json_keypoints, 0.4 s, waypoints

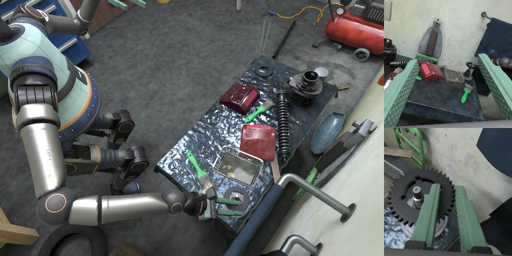R 450 -672 125, 74 -33 -59, -40 -92 1, 20. L 442 82 443, 41 -91 -7, -83 -41 39, 80. Camera 330 -799 905, 13 52 -85, 90 -42 -12
{"right": {"points": [360.6, -632.9, 195.7, 457.7, -653.6, 125.4, 441.6, -690.6, 125.6]}, "left": {"points": [392.3, 191.1, 451.2, 400.4, 61.8, 462.1, 483.2, 102.4, 423.4]}}

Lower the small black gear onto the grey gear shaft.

{"right": {"points": [361.8, -631.7, 154.5, 455.1, -661.3, 84.4, 447.0, -680.0, 84.4]}, "left": {"points": [392.2, 191.2, 451.1, 400.2, 61.9, 462.1, 483.1, 102.5, 423.4]}}
